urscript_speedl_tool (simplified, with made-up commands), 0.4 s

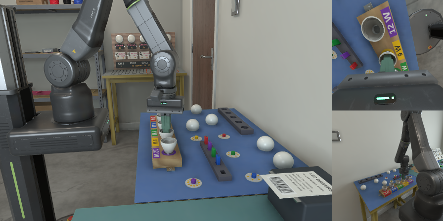R -6 293 727, 0 100 0, -98 0 21, 0. Base. Camera 1148, -1 29 96, 100 2 0

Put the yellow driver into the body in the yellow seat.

speedl(in_tool([-0.001, -0.001, -0.073, 0.00, 0.00, 0.00]), a=5)
rq_move(254)
set_base([0.000, 0.000, 0.000])
